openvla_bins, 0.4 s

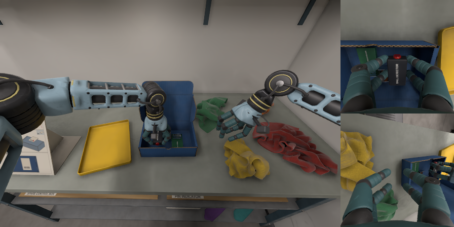R 203 71 473, -43 69 58, -90 -32 -28, 24, tips 18 -20 131, 19 20 131, -19 20 131, -19 -20 131. L -54 108 549, 0 76 65, -100 0 -1, 34, tips 18 25 130, 19 -26 131, -19 -25 130, -19 25 130. Base. Camera 1329, 0 -76 -65

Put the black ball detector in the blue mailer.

128 128 128 128 128 128 56 128 128 128 128 128 128 128 128 128 128 128 128 128 147 145 128 128 128 44 128 128 128 128 128 128 128 128 128 128 128 128 128 128 128
